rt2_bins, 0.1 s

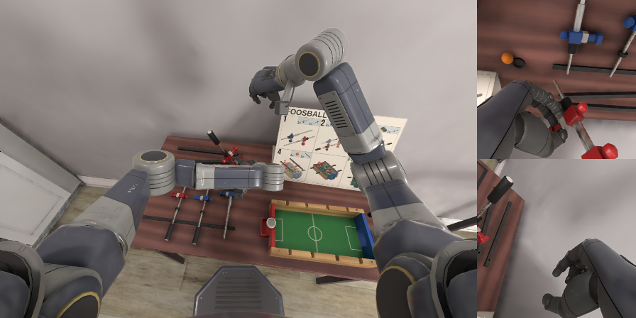R 577 -83 367, 39 -19 -90, 49 87 3, 16, tips 15 25 125, 15 69 125, 6 43 74, -10 40 66, -22 39 59. L 527 -4 133, 83 53 -17, 1 29 96, 8, tips 15 -35 123, 24 -59 125, 6 -57 124, -10 -41 59, -20 -38 54. Base. Head 0 53. Camera 109 -1 701, 60 0 -80, 0 -100 0

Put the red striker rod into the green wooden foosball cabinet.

0 129 121 130 128 128 128 213 128 128 128 128 128 128 128 128 128 128 128 128 128 128 128 123 121 130 117 128 137 255 128 128 128 128 128 128 128 128 128 128 128 128 128 128 128 128 128 128 128 128
